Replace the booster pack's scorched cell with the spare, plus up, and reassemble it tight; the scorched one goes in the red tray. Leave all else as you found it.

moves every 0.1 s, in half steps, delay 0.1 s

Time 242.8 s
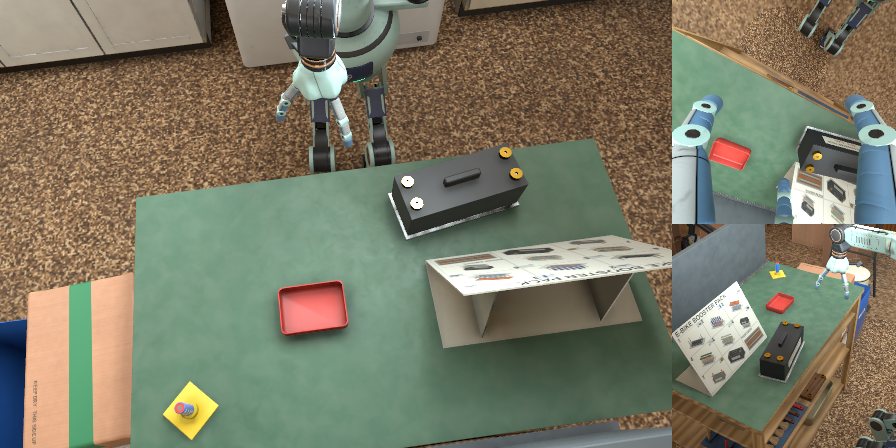C567 R488709401499600500600501509142t500418647i571541647m429541647e499644487

hold
R500496500
R500486500e500488500
R500474500e499474502
R500464500e499464502
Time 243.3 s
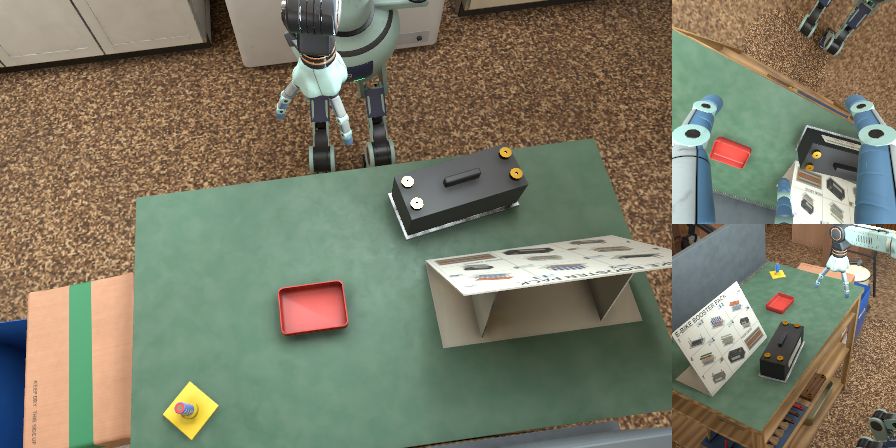C567 R488706401499600500600501509142t500418647i571541647m429541647e499644487

R500456500e500462500
R500448500e500460500
R501454498e500460500
R500456497e500458500
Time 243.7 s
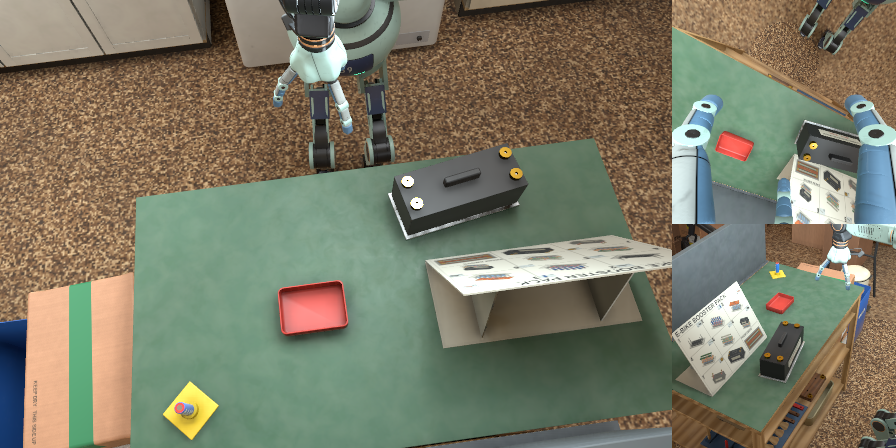C567 R488695401499600500600501509142t500418647i571541647m429541647e499633487

R498458499e500458500
R500458500e499458502
R500458500e499456502
R501456498e499452502
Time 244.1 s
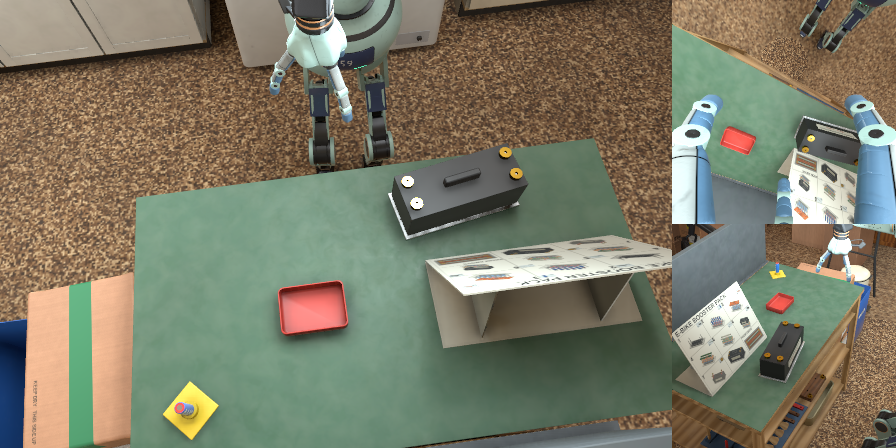C567 R488686401499600500600501509142t500418647i571541647m429541647e499626487

R501456498e499452502
R500456500500500500500e500452503
R500460500e500452503
R498460499e499450502
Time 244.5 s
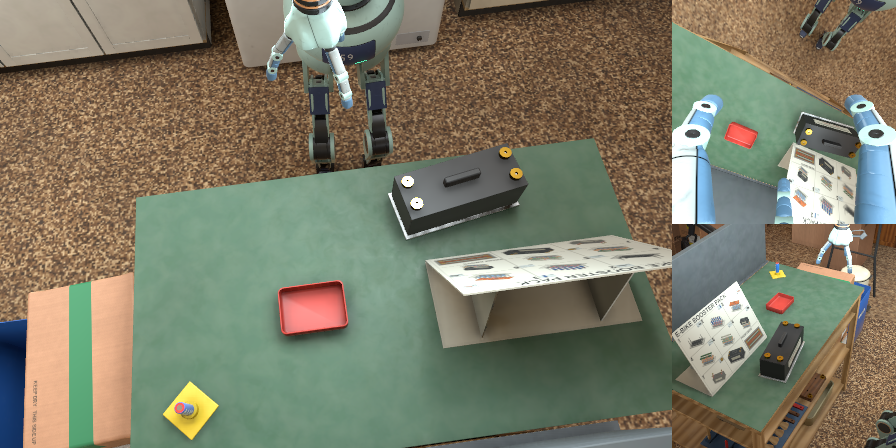C567 R488676401499600500600501509142t500418647i571541647m429541647e499616487

R500462497e500450500
R501466498500500500500e499450502
R500478500e499452502
R499492502e500470500
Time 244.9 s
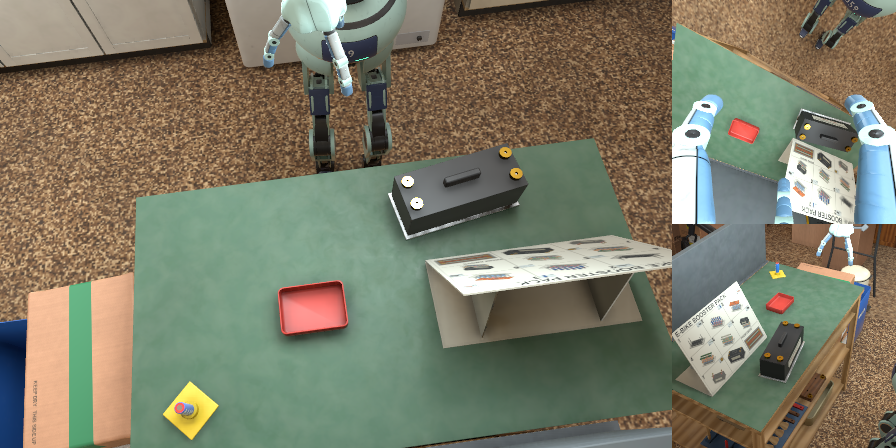C567 R488668401499600500600501509142t500418647i571541647m429541647e499602487

R499502502
hold
R500494507500500500500
hold
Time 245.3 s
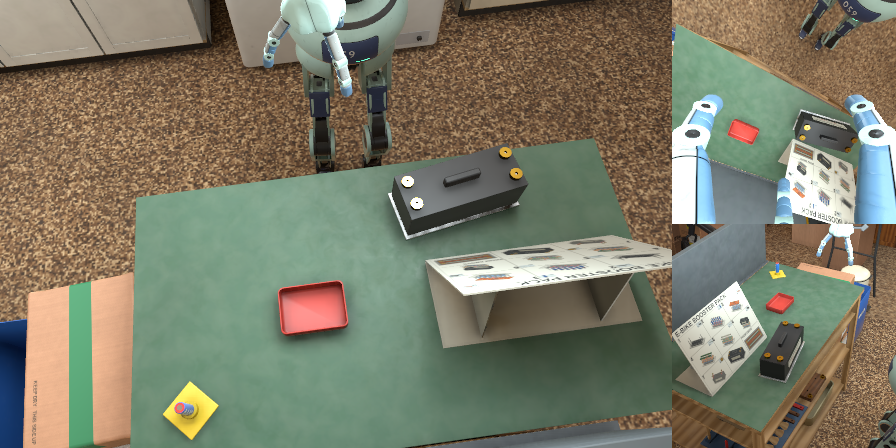C567 R488669401499600500600501509142t500418647i571541647m429541647e499601487

hold
B501499501
B502496504
B503492508
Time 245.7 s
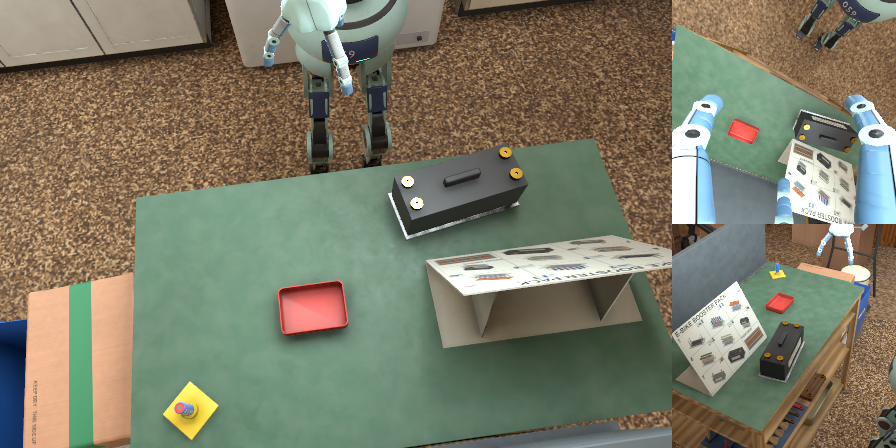C567 R488668401499600500600501510142t500418647i571541647m429541647e498601486

B505487512
B507483516
B509479520
B511475523
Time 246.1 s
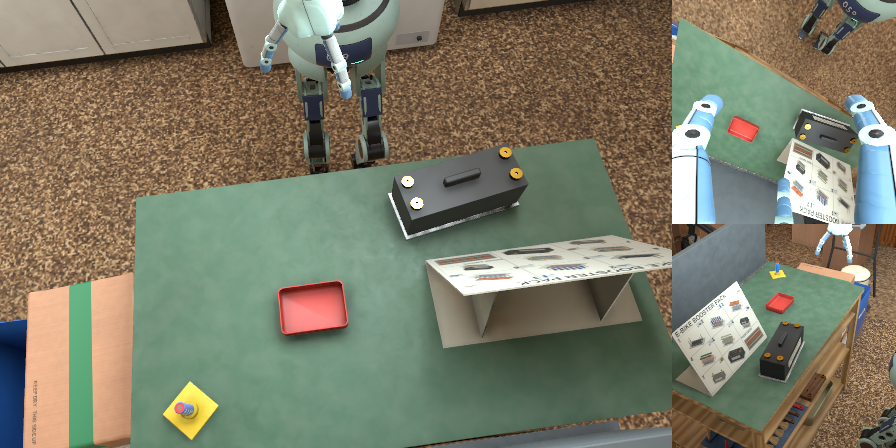C567 R487668398499600500599501513142t500418647i571541647m429541647e495601484

B512472526
B513470529
B514468531
B515466533
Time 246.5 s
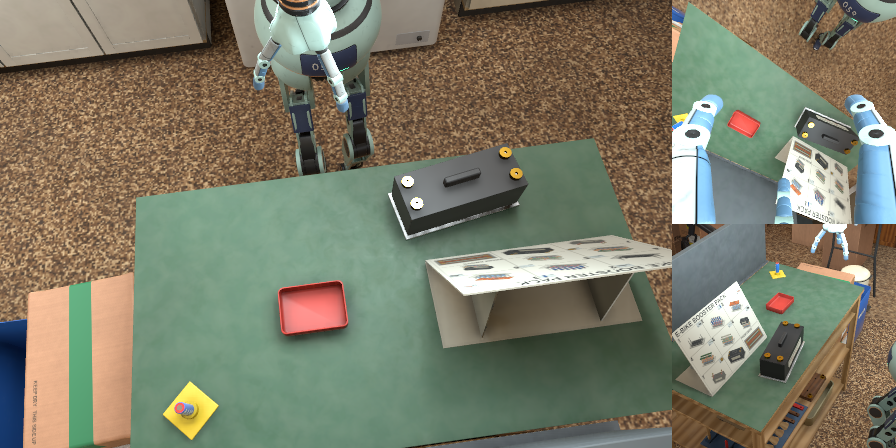C567 R484668390499600500598501522142t500418647i571541647m429541647e485601477

B516464535
B516463535
B516464535
B516465534
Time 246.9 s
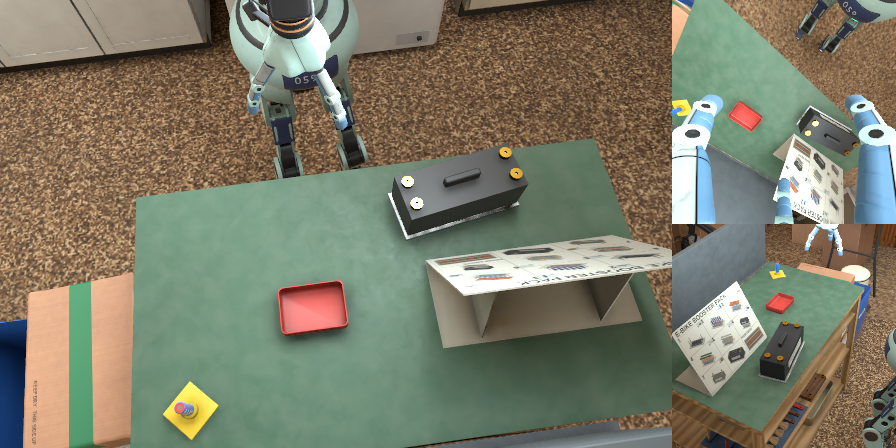C567 R482668380499600500595501532142t500418647i571541647m429541647e474601467

B516465533
B515466533
B514467532
B513469529
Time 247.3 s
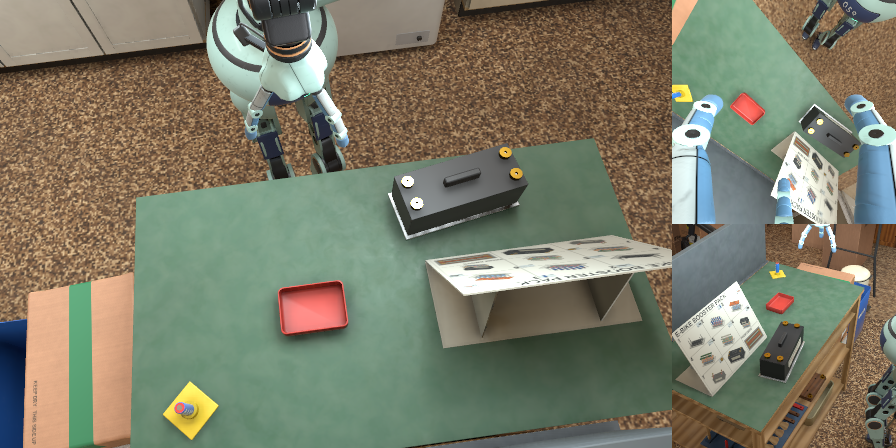C567 R482668371499600500591501542142t500418647i571541647m429541647e464601456

B512473526
B511476523
B509480520
B507483516
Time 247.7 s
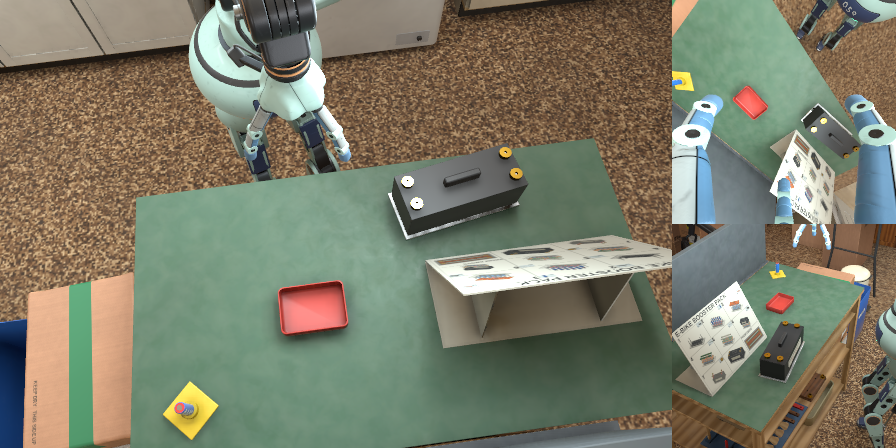C567 R482668363499600500587501549142t500418647i571541647m429541647e457601447

B505487512
B503491509
B502496505
hold
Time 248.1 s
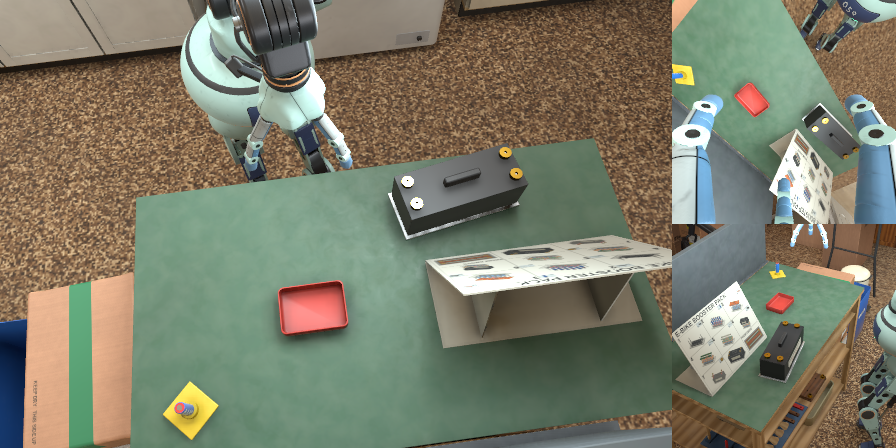C567 R482668360499600500586500552142t500418647i571541647m429541647e454601442

hold
hold
hold
hold
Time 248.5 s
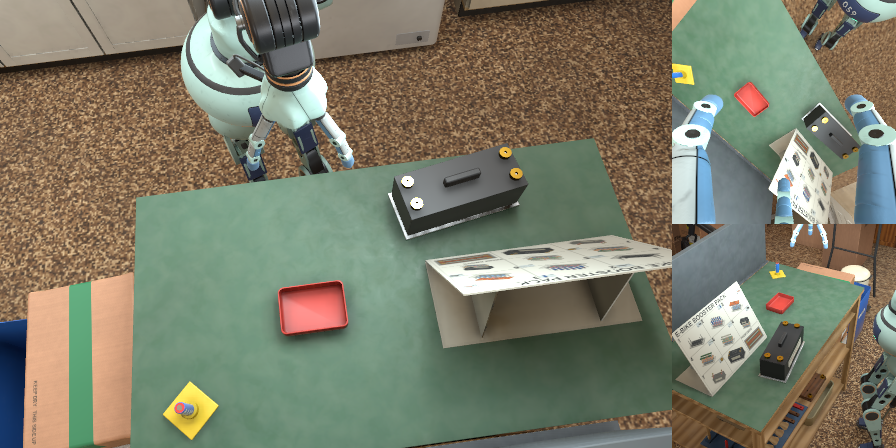C567 R482668360499600500586500552142t500418647i571541647m429541647e454601442

hold
R502502501500502500500t500501500i499500500m501500500
R504506501500512500500t500512500i490494500m510494500
R512514501500526500500
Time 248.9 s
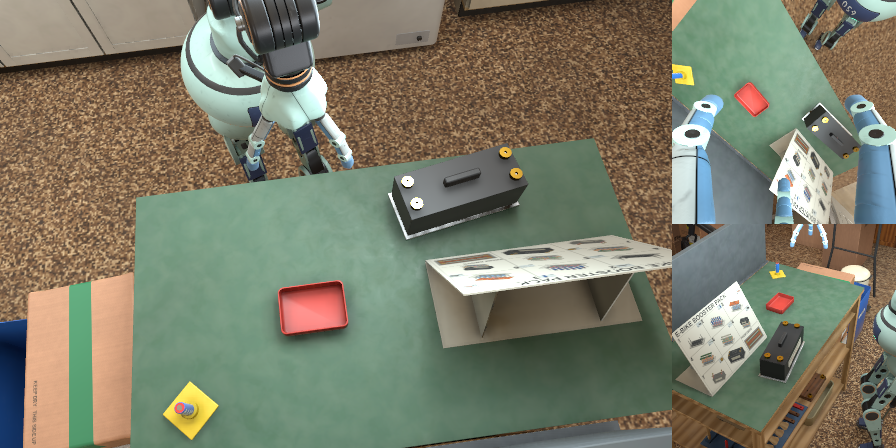C567 R482669360499600500587500550142t500419647i570541647m430541647e454601442

R523528502500552500500t500511499i491495499m509495499
R534540505500576500500t500507499i491495499m509495499
R541550508500594500500t500506500i490495500m510495500
R546554509500604500500t500505500i490494500m510494500
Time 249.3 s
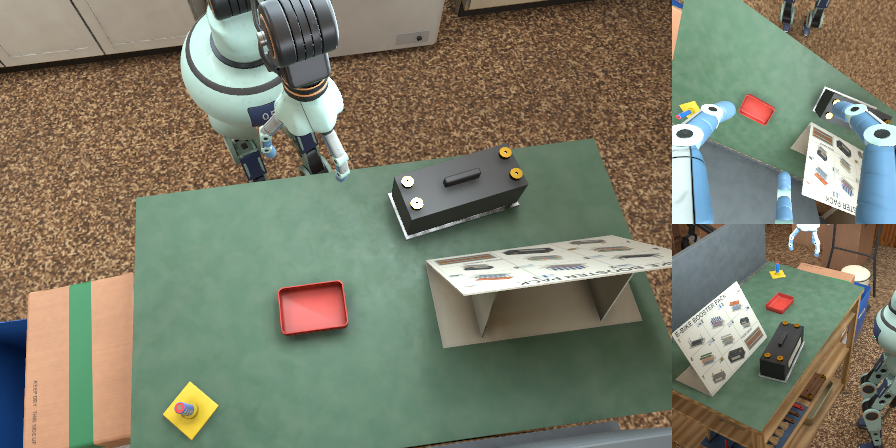C567 R488676361499600500600501507116t500433646i557533646m443533646e456601441

R548558509500610500500t500506500i489494500m511494500
R548558509498612499500t500507500i490494500m510494500
R548558509500612497500t500508500i490494500m510494500
R546556509500610497500t500508500i490494500m510494500
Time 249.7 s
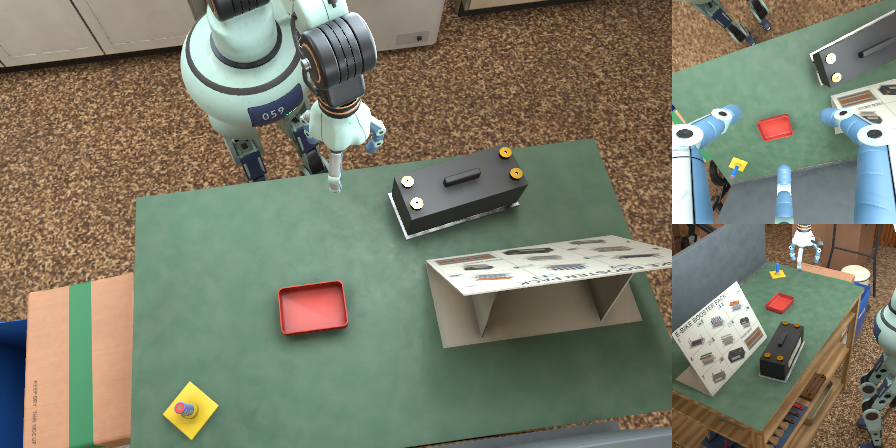C567 R499688363499600500572501431092t500441646i545526647m455526647e460603437

R547558507500612500500t500508500i490494500m510494500
R548558509500612500500t500509500i490494500m510494500
R548558509501610498500t500510500i490494500m510494500
R546556509500610497500t500512500i490494500m510494500
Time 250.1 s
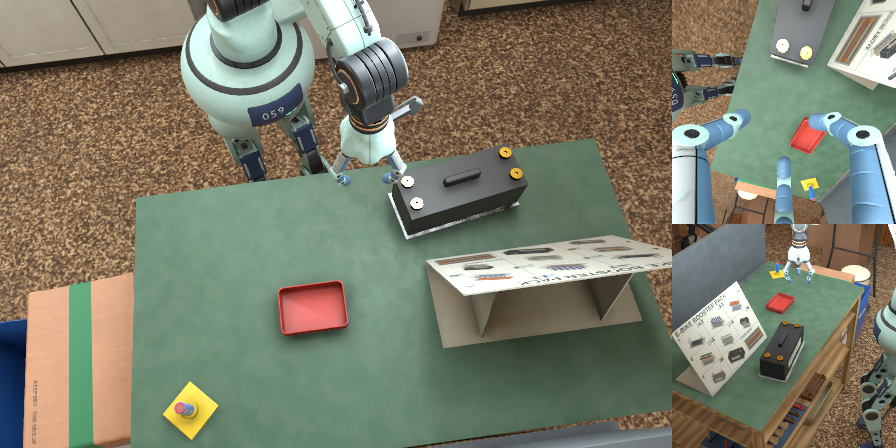C567 R509701364499600500495500400068t500451647i533519647m467519647e466606433

R546556509498610499500t500512500i495498500m504497500
R548556509498610499500t500512500i495498500m504497500
R547556507500610500500t500512500i497498500m503498500
R547556507500610500500t500509497i486491495m515492495
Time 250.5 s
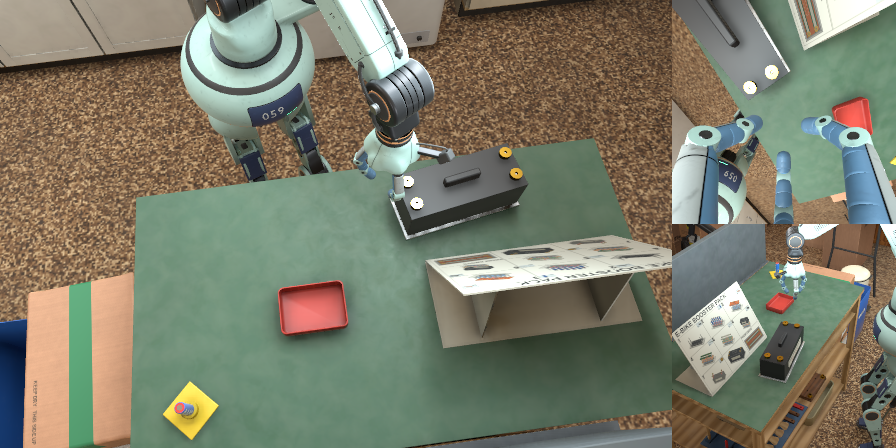C567 R520714366499600500422499437047t500466647i526515647m474515647e473610428

R548558509498612499500t500504500i499499500m502499500
R546556509498608499500t500512496i485492494m515492494
R541552508501600498500t500523491i476486485m524486485
R537544507501586498500t500499502i505503502m495503502
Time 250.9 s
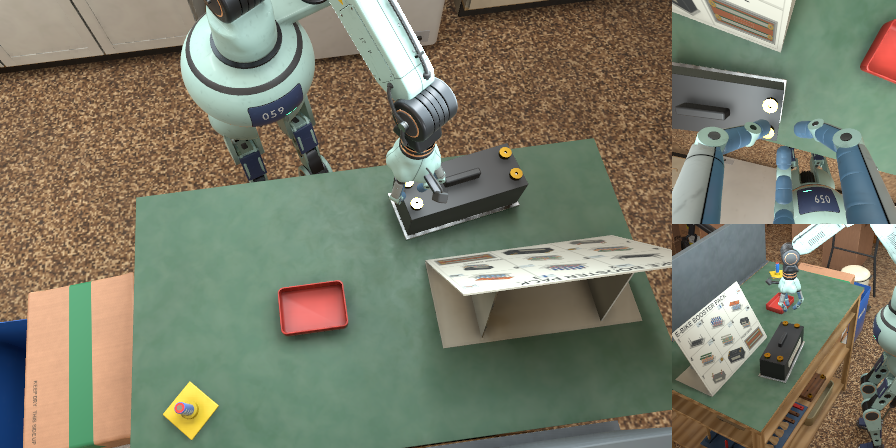C567 R530727368499600500401499515023t500477644i515509644m485509644e481616423

R526532505498562499500t500490504
R515520504498538499500
R506508502500518500500
R503502500500506500500
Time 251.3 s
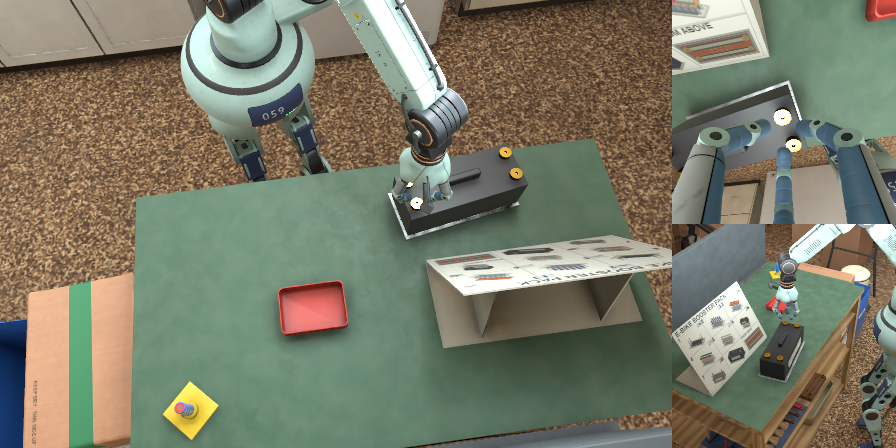C567 R535733369500600500416500554037t500473646i523513647m478513647e486621420

hold
hold
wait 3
R500512497
R501526496
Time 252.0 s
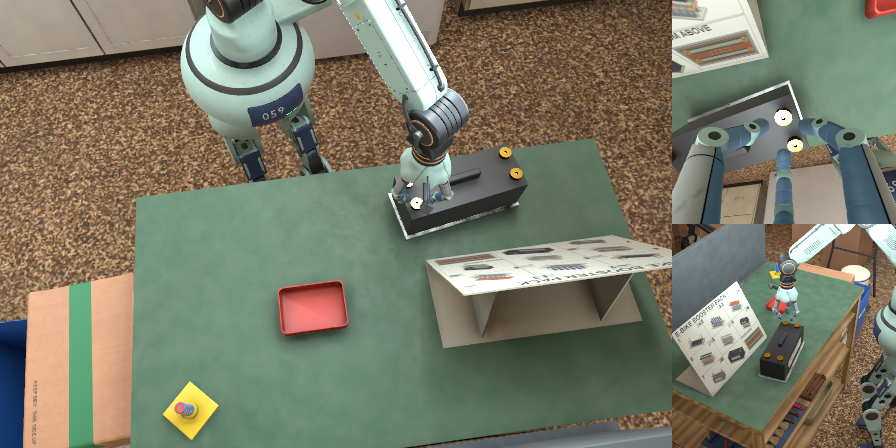C567 R535733369500600500416500555039t500472646i524514647m477513647e486621420

R501536496
R501540496t500504500i497498500m503499500
R500536497t500503499i495497498m505497498
R500526500t500503500i497499500m502499500
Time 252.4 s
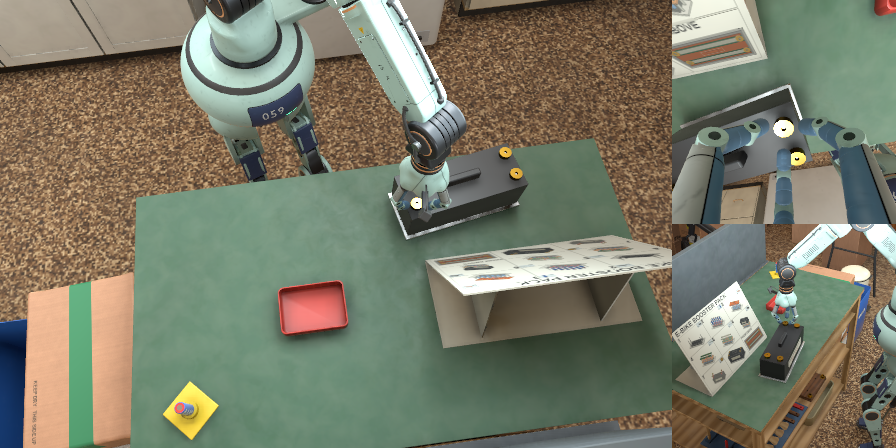C567 R535740368500600500416500554038t500473646i523513647m477513647e489624417

R500514500t500503499i495497498m505497498
Rt500499501i501501501m499501501
Rt500503499i495497498m505497498
Rt500503501i498499501m502499501
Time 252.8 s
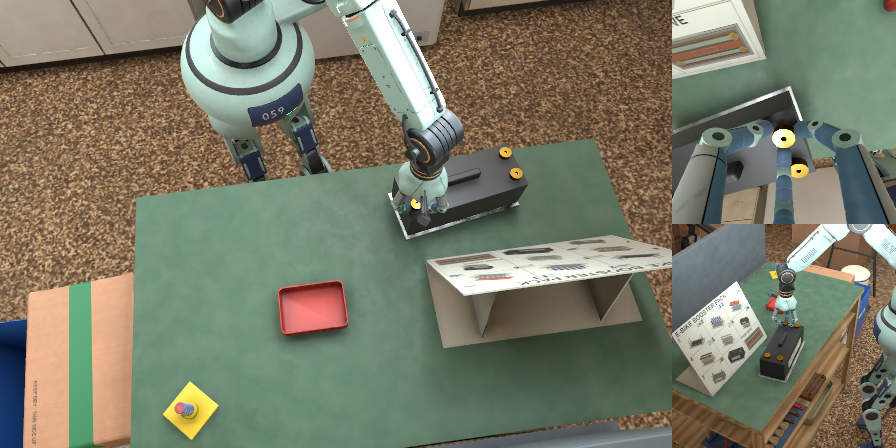C567 R535744368500600500416500554029t500476646i519511646m481511646e490626416

Ri497498501m503498501
Rt500503501i502501501m502499501
Rt500505500m503498500
Rt500500499m504497500
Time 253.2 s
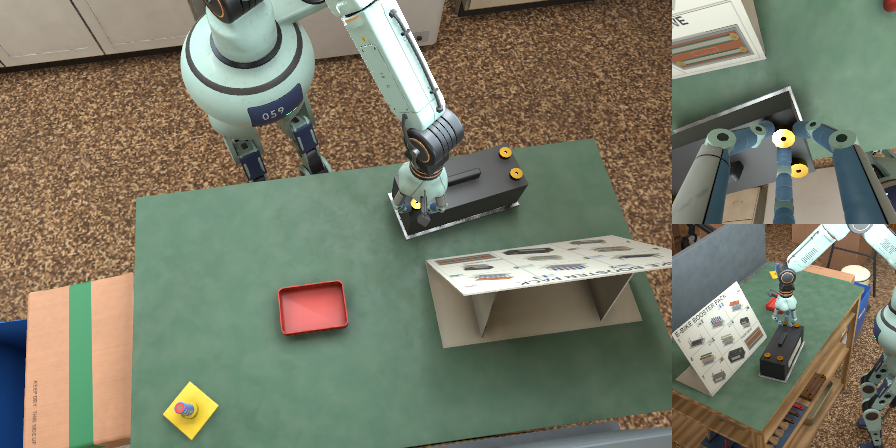C567 R535744367500600500416500554024t500479647i518511647m484509647e490626416

Rm504497500
Rt500505498i495497498m504497498
Rt500510497i490494496m508496495
Rt500512496i488493495m510495494
Rt500509496i492495496m508495495
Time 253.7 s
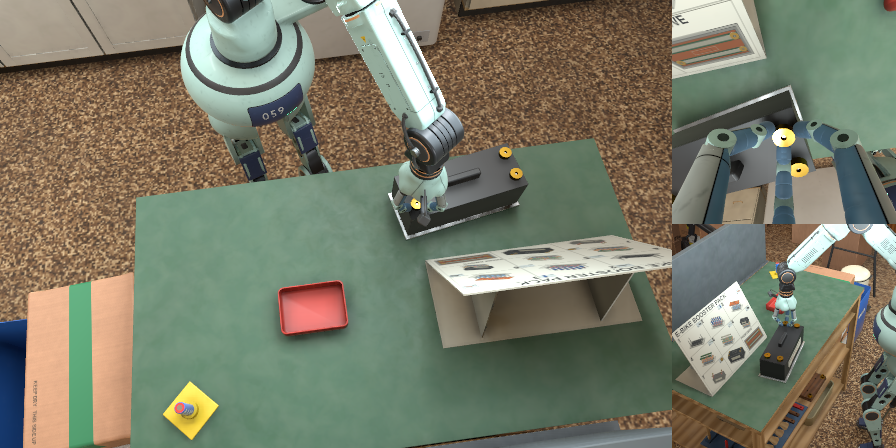C567 R536744368500600500416500554021t500480647i517510646m486508646e490626416

Rt500508497
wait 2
R500500500500450500500
R500500500500400500500
R500500500500384500500t500509496i493493496m510496495
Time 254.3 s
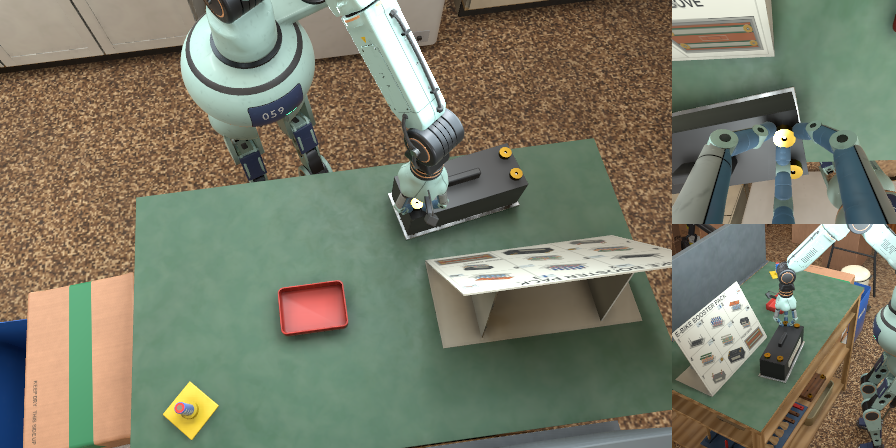C567 R536744368500600500405500531020t500482646i515511645m485506646e490626416

R498498499500384500500i493490496m512498495
R498498499498384499500i494489496m513499495
R500498500498382499500t500509496i492488495m514499494
R501498498500382500500t500510496i491488494m514498494
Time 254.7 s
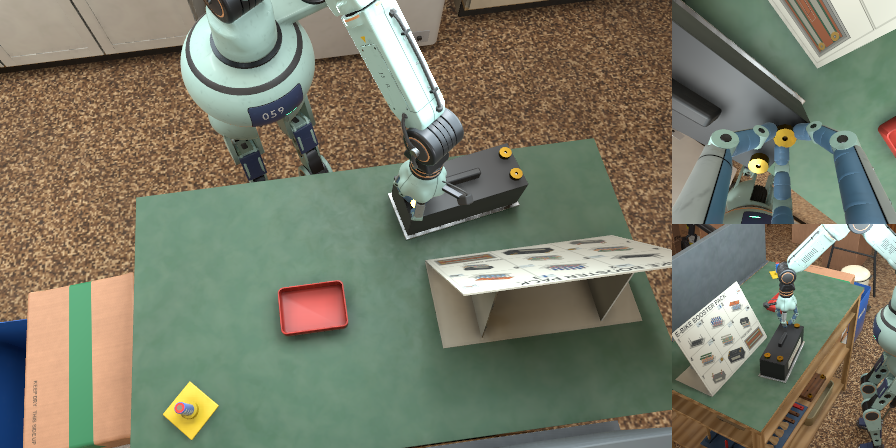C567 R535744368500600500416500446019t500483646i516511646m485506646e490626416

R501498498500382500500
R503498500500384500500t500509496
R503500500500382500500i489488493
R504500501500382500500
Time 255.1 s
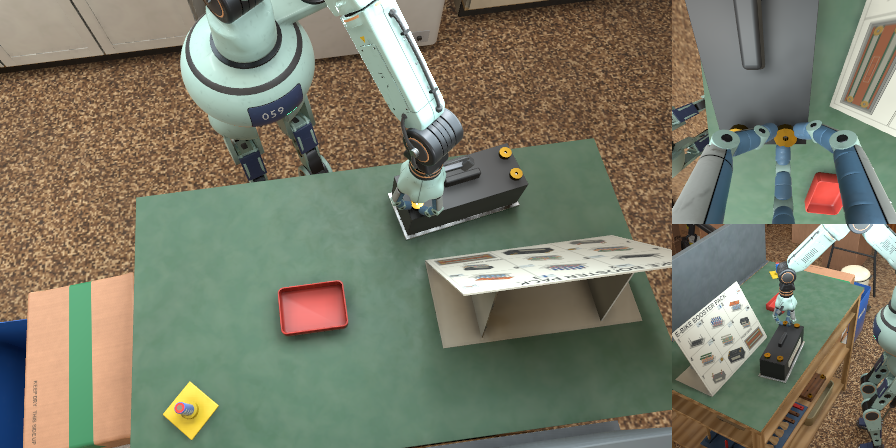C567 R535744367500600500490500401019t500483646i516511646m486507646e490626416

R504498501501382498500
R503498502501382498500m514497493
R503500502498384499500
R504498505498382499500
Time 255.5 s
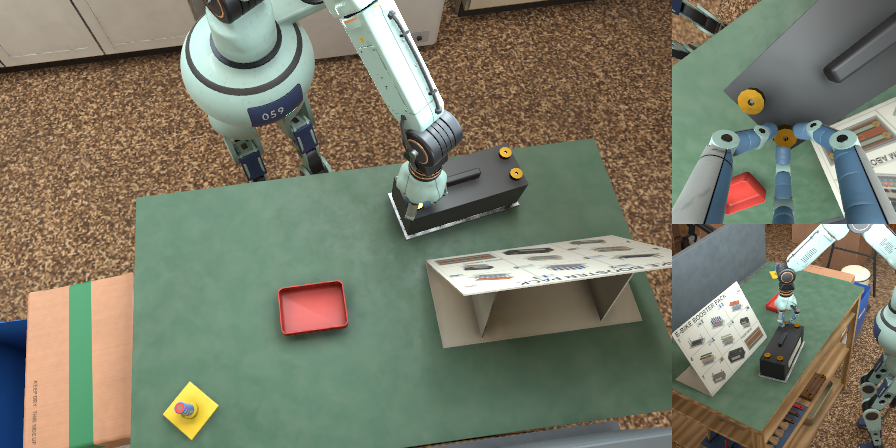C567 R535744367500600500572500430019t500483646i516511646m486507646e490626416

R504498505500382500500i490487493m515498493
R502500504500384500500
R501498506500382500500
R500498507499384502500
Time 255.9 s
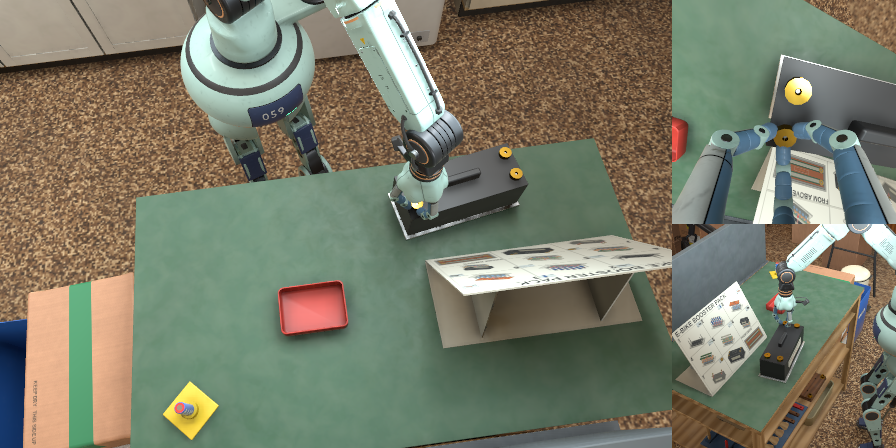C567 R535744367501600500599499512019t500483646i516510646m486507646e490626416

R500500507499382502500
R498498506500384500500
R498498506500382500500
R496498505500382500500m515499493
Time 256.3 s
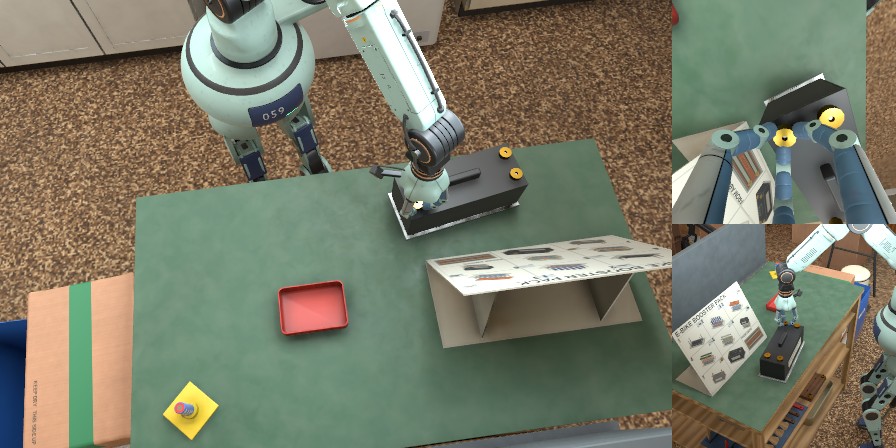C567 R536743367500600500542500591019t500482646i517510646m486507646e490626416

R496498505500384500500t500507497i492492496m510498496
R495498504500382500500t500503499i497497499m504500499
R496498502500398500500t500499500i501501500m499501500
R496500502500482500500t500497500i503502500m497502500
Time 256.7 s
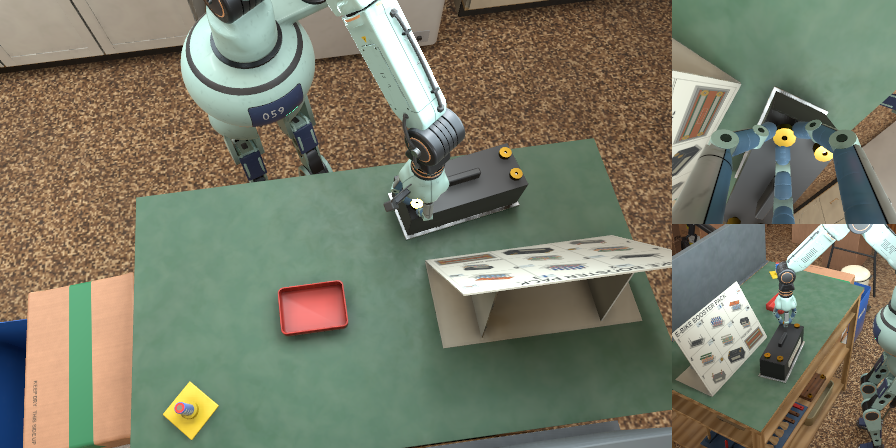C567 R536743368500600500467500594020t500482647i517510646m485507646e490626416

R497500500500572500500t500496500i504502500m497503500
R498500499500610500500
R500500500502616501500t500499499i500499500
R500500500502616501500t500499500i499499500m498502500
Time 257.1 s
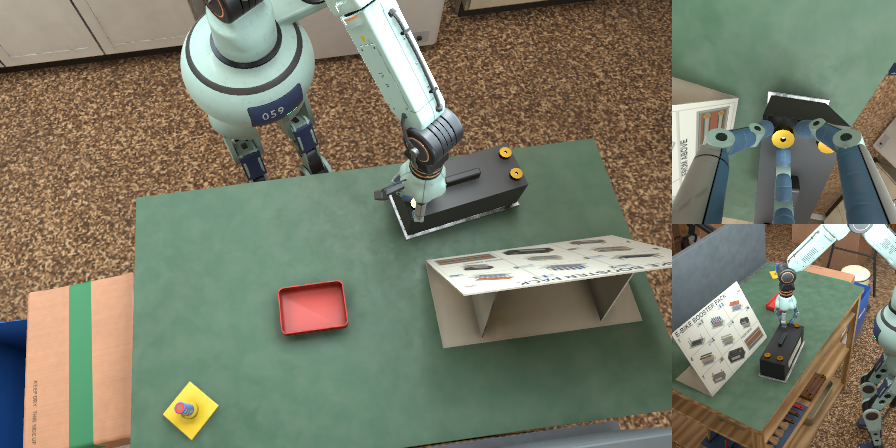C567 R535743368500600500528500596029t500477647i520512646m482510646e490626416

R500500500500618500500t500499500
R500500500500618500500
R500500500502616501500i501501500m499501500
R500500500502616501500m499501500
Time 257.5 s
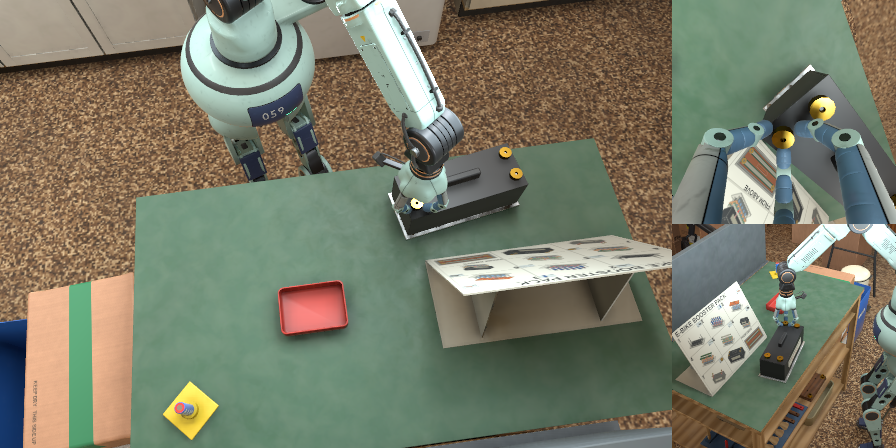C567 R535743368500600500587500549029t500477647i519511646m481511646e490626416

R500500500500618500500
R500500500500618500500
R500500500500616500500
R500500500500618500500
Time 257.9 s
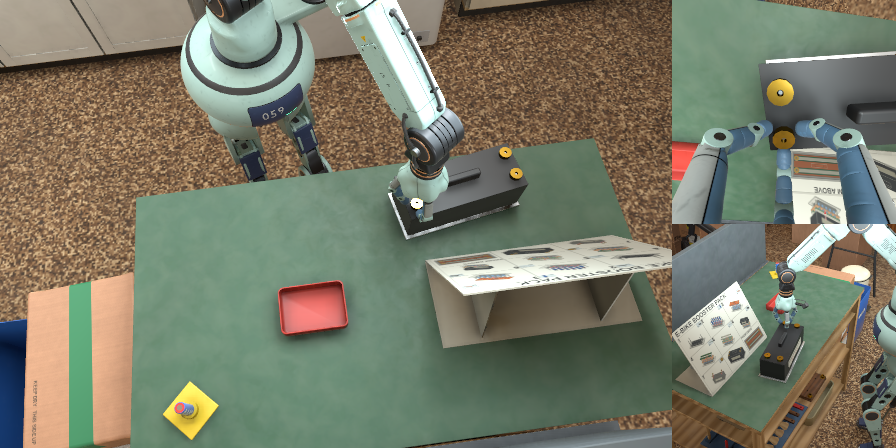C567 R535743367500600500587500452031t500477647i520512646m480512646e490626416

R500500500500616500500
R500500500501616498500
R500500500501618498500
R500500500500618500500
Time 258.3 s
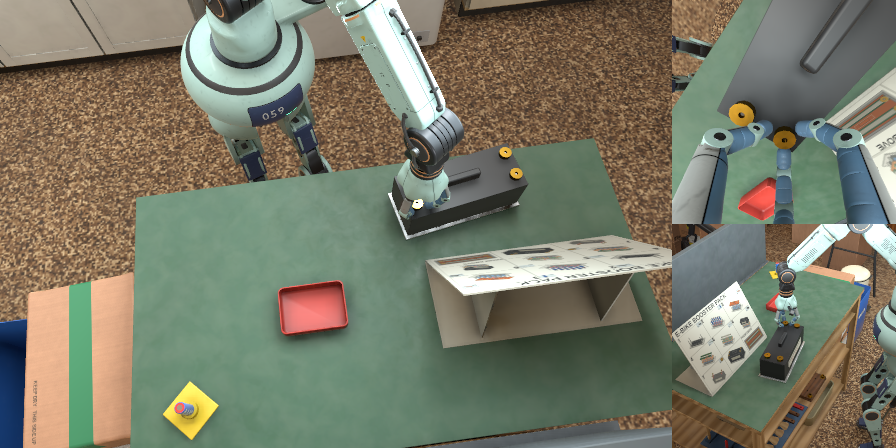C567 R535743368500600500529500404031t500477647i520512646m480512646e490626416

R500500500500620500500
R500500500500618500500
R500500500502618501500
R500500500500616500500
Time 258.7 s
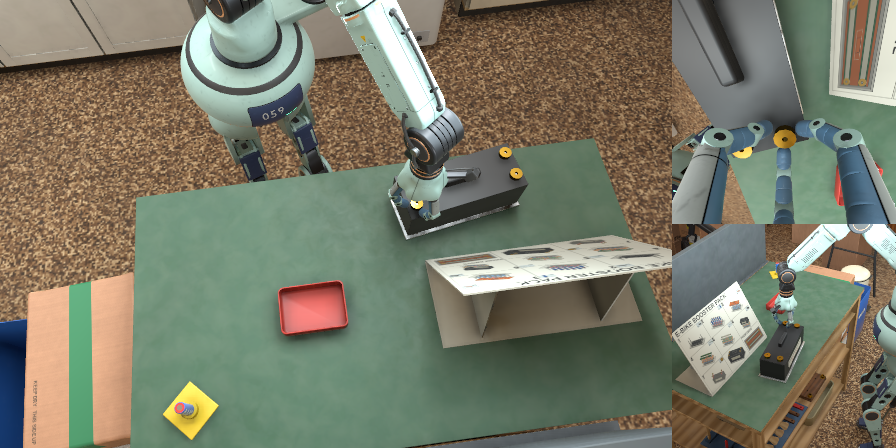C567 R535743367500600500442500418031t500477647i520512646m480512646e490626417

R500500500500616500500
R500500500500616500500
R500500500500618500500t500505500i497498501m504498501
R500500500500618500500
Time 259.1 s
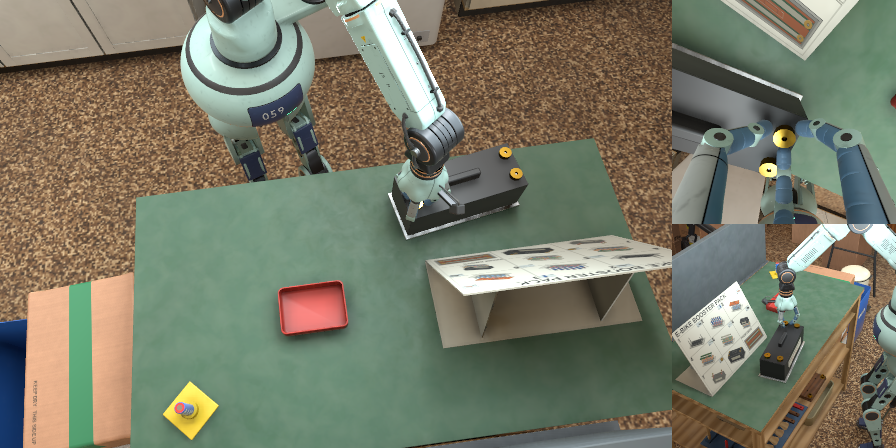C567 R535743367500600500400500505030t500477647i520512646m480512646e490626416

R500500500500610500500t500505500i497498500m504498500
R500500500500566500500t500505500i495497500m505497500
R500500500500522500500t500501500i495497500m505497500
Ri499500500m505497500
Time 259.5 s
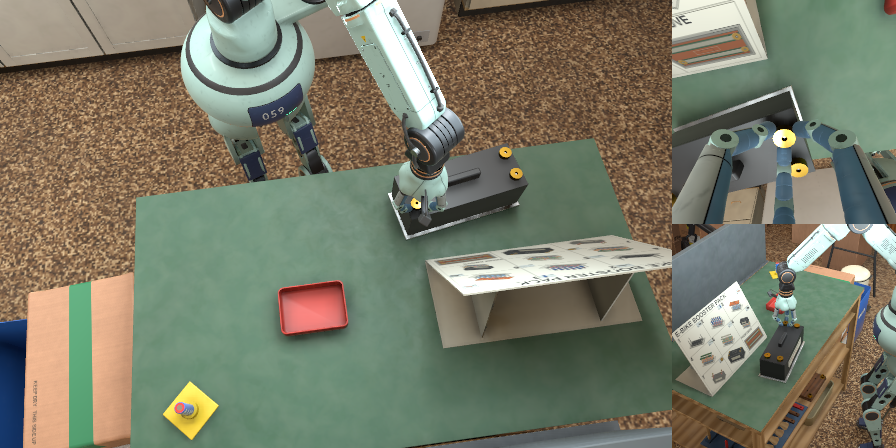C567 R536743367500600500416500555022t500481648i517510648m484509647e490626416

Rt500505497i495497497m504497497
R500500500500492500500t500510495i490495494m509495494
R500500500500450500500t500513495i487493493m512493493
R500500500500406500500t500510496i490494495m510495495
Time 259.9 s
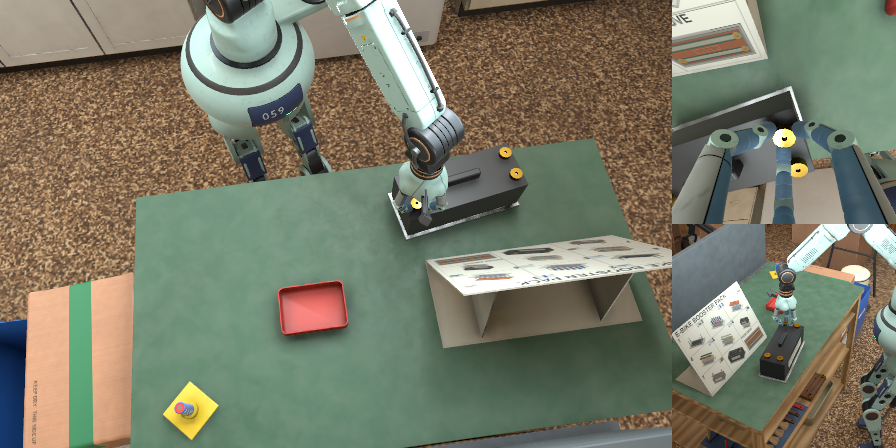C567 R536743367500600500408500540020t500482646i516510646m485508647e490626416

R499498502500388500500i490492495m511496495
R499498502500382500500t500510496i489491494m513495494
R500500500500382500500t500511495i488490493m514494493
R500500500500382500500i487490492m514494492
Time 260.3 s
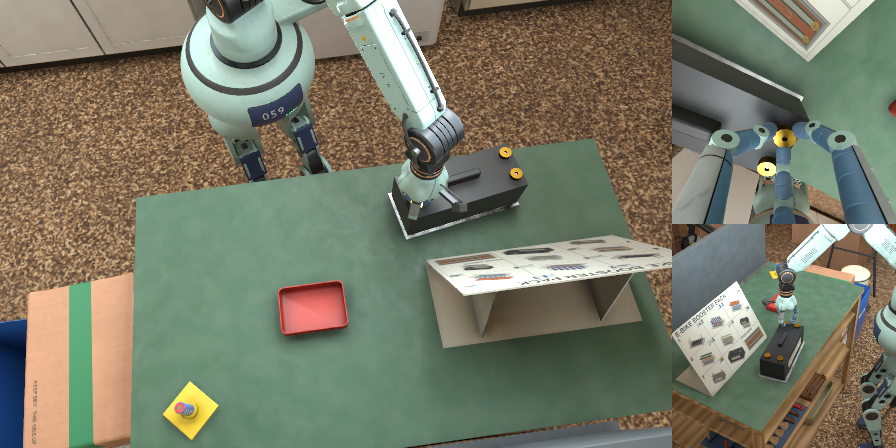C567 R535743368500600500406500466019t500483647i516510647m485508647e490626416

R500498500498380499500
R500498500498382499500i487489492
R500498500500382500500
R500498500500380500500
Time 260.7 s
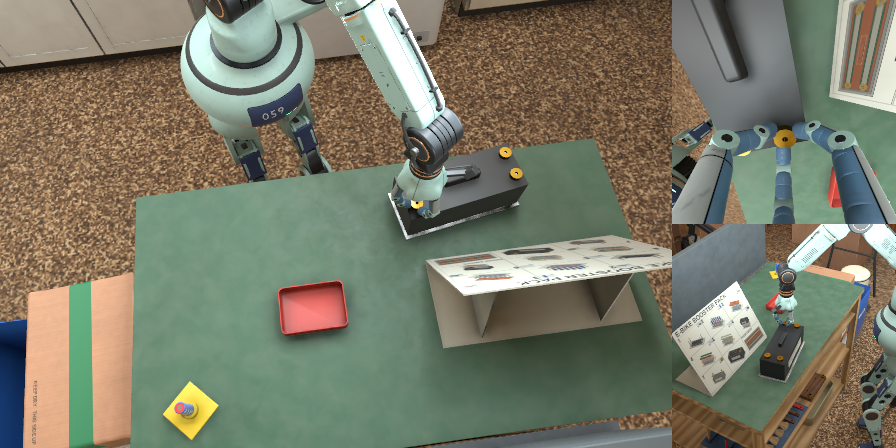C567 R535743368500600499468500405019t500483646i516510646m485508646e490626417

R502498501500384500500
R502498501500384500500
R502498501500382500500
R502498501500382500500m516494492
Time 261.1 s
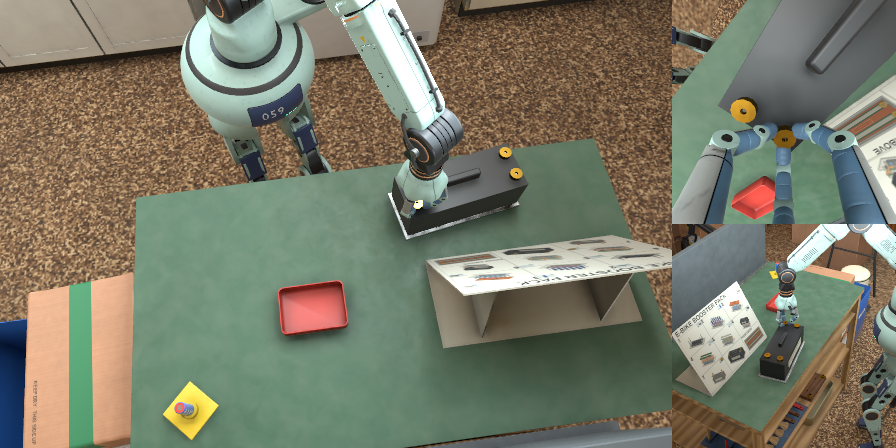C567 R535743367500600500554500416019t500483646i515510646m485508646e490626416

R502498501500382500500
R500498503500384500500
R500498503500382500500
R502498504500382500500
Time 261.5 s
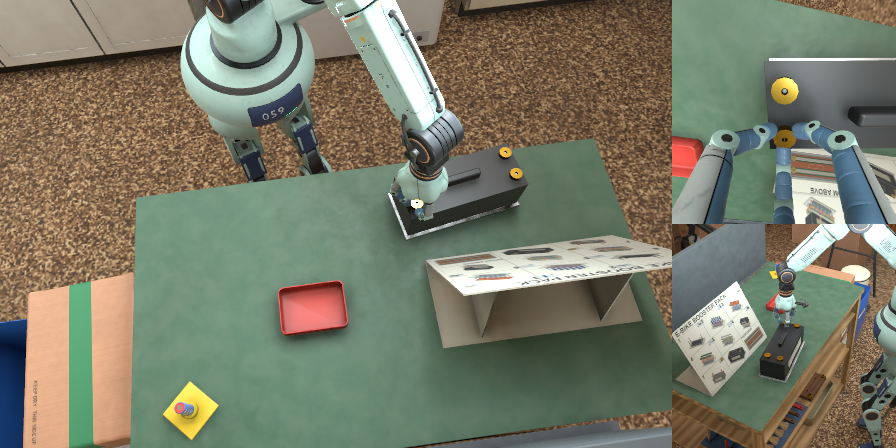C567 R535743367500600500600500502019t500483646i515510646m485508646e490626416

R502498504500384500500
R500498503500384500500i489489493m516496492
R499498504500382500500
R499498504500382500500
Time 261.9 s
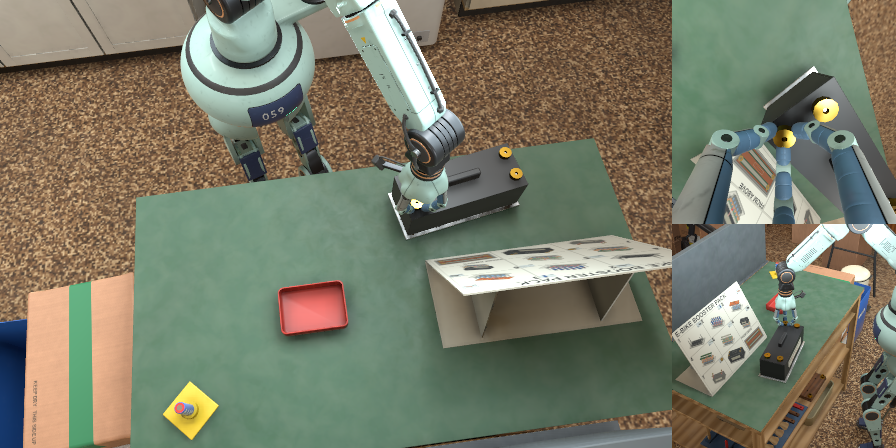C567 R536743367500600500562500579019t500482647i516509646m485508646e490626416

R499498504500382500500
R498498503500382500500t500509497i491492495m512497495
R498498503500384500500t500503499i497497499m504499499
R498498503500398500500t500499500i501501500m499500500
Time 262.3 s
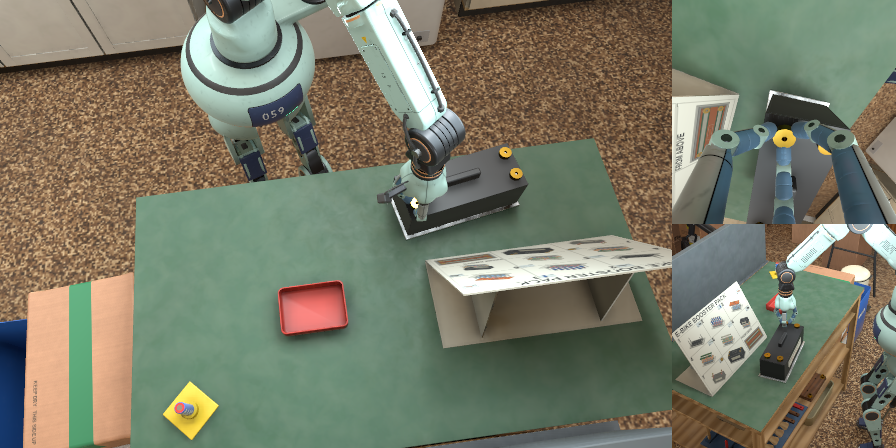C567 R536743367500600500488500599020t500482647i516509646m485508646e490626416

R499498502500482500500t500497500i503502500m497502500
R499500502500570500500t500496499i504502499m496503499
R499500502500608500500
R500500500500616500500t500498499i502501500m497502500
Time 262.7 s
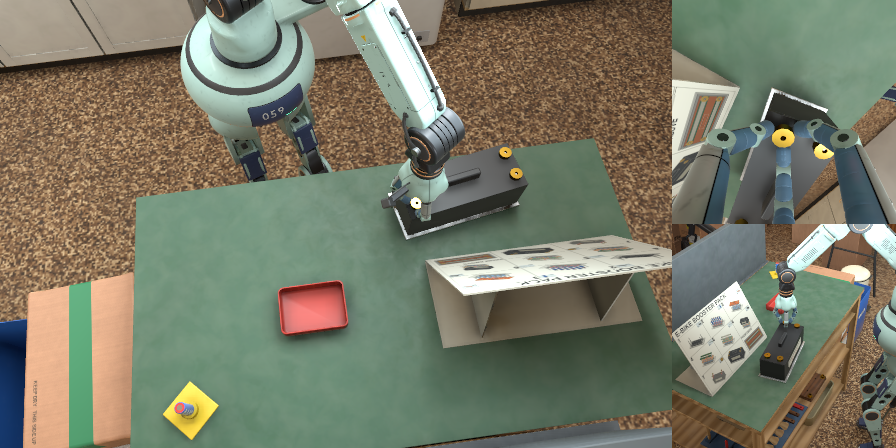C567 R535743368500600500495500600027t500478647i519511646m482510646e490626417

R500500500500616500500
R500500500500618500500t500499500
R500500500501618498500
R500500500503616500500
